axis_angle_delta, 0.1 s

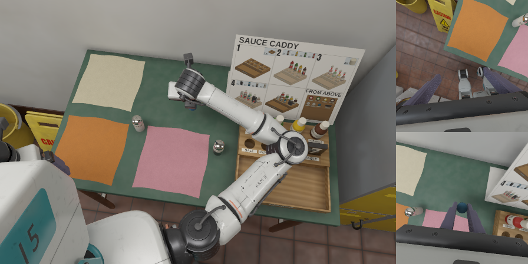R 469 -382 977, 32 -14 -94, -43 -90 -1, 29. L 355 114 1032, 0 0 -100, 0 -100 0, 128. Base. Camera 13 -212 1838, 36 -15 -92, -36 -93 1

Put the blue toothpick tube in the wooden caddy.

right position: -4.8 -1.4 0.0; rotation: 0.05 0.11 -0.99 3.5; gripper: 2.6
left position: 0.0 0.0 0.0; rotation: 0.60 -0.80 -0.03 0.1
base: 0.0 0.0 0.0
